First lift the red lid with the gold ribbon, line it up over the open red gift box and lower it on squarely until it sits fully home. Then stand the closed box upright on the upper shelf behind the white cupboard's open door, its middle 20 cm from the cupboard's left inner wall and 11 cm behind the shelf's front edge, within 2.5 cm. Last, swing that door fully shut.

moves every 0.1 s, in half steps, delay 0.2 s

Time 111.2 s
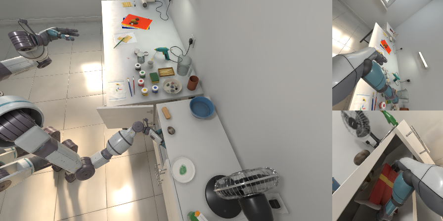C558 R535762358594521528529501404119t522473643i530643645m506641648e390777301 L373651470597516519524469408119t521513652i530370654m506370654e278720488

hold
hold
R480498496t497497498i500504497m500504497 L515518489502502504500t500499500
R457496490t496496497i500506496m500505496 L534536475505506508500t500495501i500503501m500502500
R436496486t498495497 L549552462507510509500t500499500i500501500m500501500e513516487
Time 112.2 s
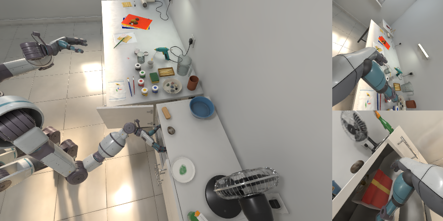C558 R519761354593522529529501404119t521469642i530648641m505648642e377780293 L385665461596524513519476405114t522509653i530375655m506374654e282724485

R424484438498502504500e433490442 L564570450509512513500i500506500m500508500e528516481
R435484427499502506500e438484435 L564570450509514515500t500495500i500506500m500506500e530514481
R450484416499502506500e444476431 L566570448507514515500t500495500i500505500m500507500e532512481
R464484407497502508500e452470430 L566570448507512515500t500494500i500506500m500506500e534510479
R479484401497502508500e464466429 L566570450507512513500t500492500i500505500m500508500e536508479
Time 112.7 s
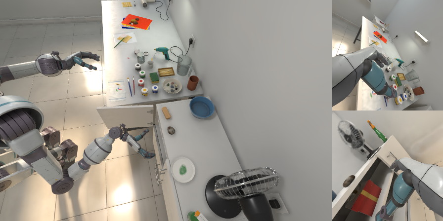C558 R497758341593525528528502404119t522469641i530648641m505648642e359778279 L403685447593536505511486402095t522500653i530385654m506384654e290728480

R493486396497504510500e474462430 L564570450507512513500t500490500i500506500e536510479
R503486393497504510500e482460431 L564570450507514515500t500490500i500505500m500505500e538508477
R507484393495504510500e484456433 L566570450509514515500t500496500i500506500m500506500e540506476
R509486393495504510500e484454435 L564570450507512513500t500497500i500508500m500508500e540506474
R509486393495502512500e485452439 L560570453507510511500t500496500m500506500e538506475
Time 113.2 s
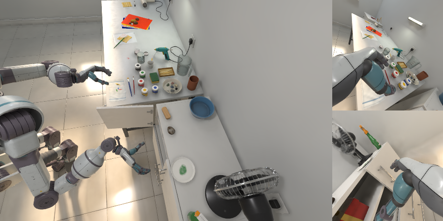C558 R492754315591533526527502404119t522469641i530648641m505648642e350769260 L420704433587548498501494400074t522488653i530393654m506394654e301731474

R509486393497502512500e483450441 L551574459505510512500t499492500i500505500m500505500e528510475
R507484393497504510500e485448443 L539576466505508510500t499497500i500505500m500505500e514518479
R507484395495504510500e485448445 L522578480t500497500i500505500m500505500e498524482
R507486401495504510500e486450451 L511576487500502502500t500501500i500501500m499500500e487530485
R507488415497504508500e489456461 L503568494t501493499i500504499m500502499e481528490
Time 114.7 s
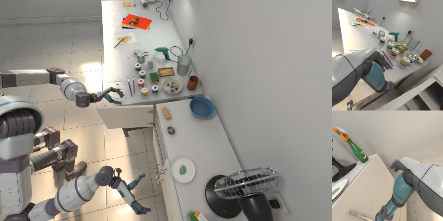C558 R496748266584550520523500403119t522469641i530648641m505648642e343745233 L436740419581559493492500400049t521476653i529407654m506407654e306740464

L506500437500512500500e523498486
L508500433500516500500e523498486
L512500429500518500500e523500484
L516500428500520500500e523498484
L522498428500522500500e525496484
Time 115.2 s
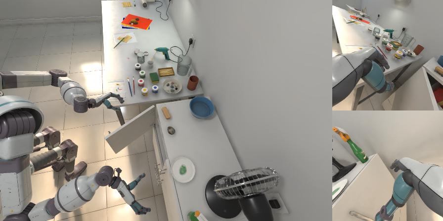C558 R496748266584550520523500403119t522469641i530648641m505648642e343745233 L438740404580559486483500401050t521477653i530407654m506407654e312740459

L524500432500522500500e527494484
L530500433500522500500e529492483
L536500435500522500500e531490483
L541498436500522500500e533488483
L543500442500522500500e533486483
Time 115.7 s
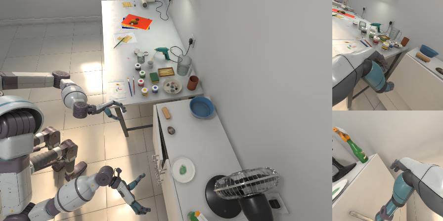C558 R496748266584550520522500403119t522469641i530648641m505648642e343745233 L444740385576559472465500406050t521477653i530407654m506407654e320739455

L547500446498522500500e533484483
L552500449498524500500e533480485
L556498453500526498500e533476487
L558500457500526498500e531472489
L557500465500526500500e530470493
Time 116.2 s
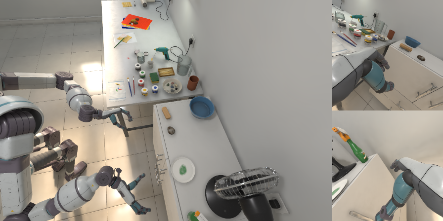C558 R496748266584550519522500403119t522469641i530648641m505648642e343745233 L456740368568559457447500415050t521477653i530407654m506407654e329735450

L556498471500528500500e530466497
L554500477498528500500e528464500
L551500481498524500500e528462498
L547500486500522500500e526464496
L543500488500520500500e526464496
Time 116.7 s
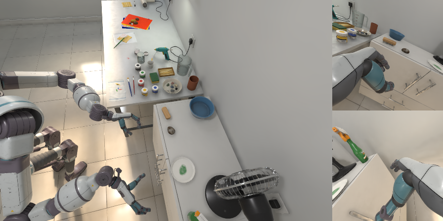C558 R496748266584550520522500403119t522469641i530648641m505648642e343745233 L470740358556559442428500431050t521477653i530407654m506407654e338726447

L541498490500518498500e524466494
L538498493500516498500e524466494
L536500495500514500500e524464494
L534502497498514500500e524464494
L532500497500514500500
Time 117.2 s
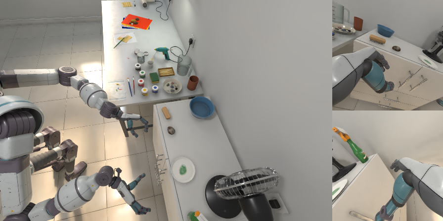C558 R496748266584550520522500403119t522469641i530648641m505648642e343745233 L481740354545559433416500445050t521477653i530407654m506407654e345717446

L528500500500512500500
L526500498500510500500
L524500500500510500500e515482487
L522498498500510500500e513490485
L518500500500506500500e509496487
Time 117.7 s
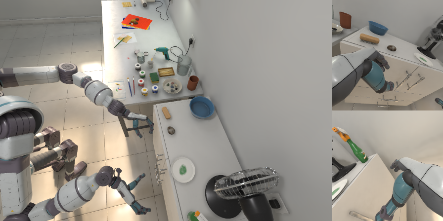C558 R496748266584550519522500403119t522469641i530648641m505648642e343745233 L489740353536559428410500455050t521477653i530407654m506407654e351707444

L510500501500504500500e505500493
Le502502498
hold
R500500500
L498498498
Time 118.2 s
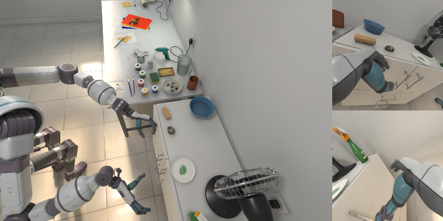C558 R496748266584550520523500403119t522469641i530648641m505648642e343745233 L493740353532559426408500461050t521477653i530407654m506407654e353706441

L484488495
L469474493t500502500i500498500m500497500
L457456492e483494530
L455442492e485484531
L459428492500500500500t500505500i500496500m500496500e489474529
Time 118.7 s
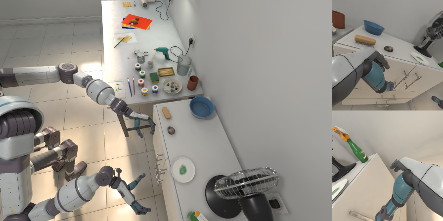C558 R496748266584550520523500403119t522469641i530648641m505648642e343745233 L489737352532559426408500461051t521478653i530406654m506407654e351707443

L465424491t500502500i500498500m500499500e494466527
L473428492t500505500i500495500m500496500e498464520
L480444496t500506500i500494500m500494500e499470516
L490466499
L496490498
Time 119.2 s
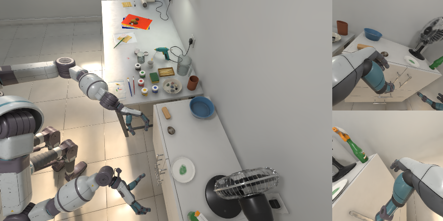C558 R496748266584550520523500403119t522469641i530648641m505648642e343745233 L479719350533559426408500460059t521482653i530402654m506402654e348700450

hold
hold
L500500500
hold
hold
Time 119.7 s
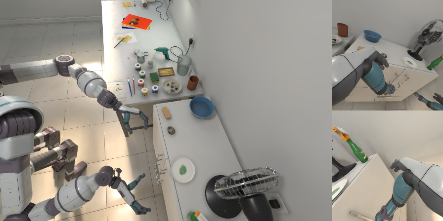C558 R496748266584550520523500403119t522469641i530648641m505648642e343745233 L478715349532559426408500460070t521487653i530397654m506397654e348698452

hold
hold
hold
hold
hold
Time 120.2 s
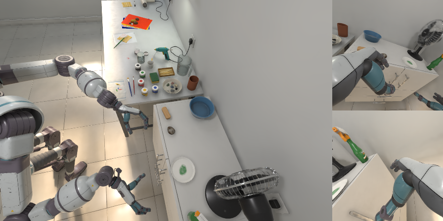C558 R496748266584550520523500403119t522469641i530648641m505648642e343745233 L478715349532559426408500460070t521487653i530397654m506397654e348698452

done
